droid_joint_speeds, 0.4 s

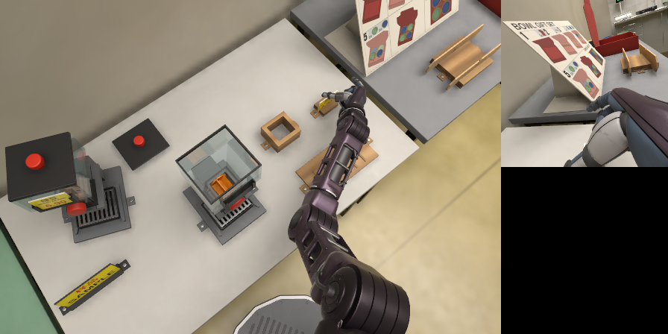R joints 18 23 94 72 8 -33 39, 204 -744 866, 67 -50 -54, -61 -79 -2, 60, tips 13 -10 103, 13 89 104, 5 37 62, -8 33 55, -18 33 50. Torso joints 716. Base. Camera 204 -91 1791, 14 -34 -93, -93 -37 -1

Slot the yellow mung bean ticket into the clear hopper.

[-0.31, -0.15, -0.06, 0.20, 0.37, -0.16, -0.13, 0.25, 0.000, 0.000, 0.000, 0.000, 0.000, 0.000, 0.000, 0.000, 0.000, 0.000, 0.000, 0.000, 0.000, 0.000, 0.000, 0.000, 0.000, 0.000, 0.000]
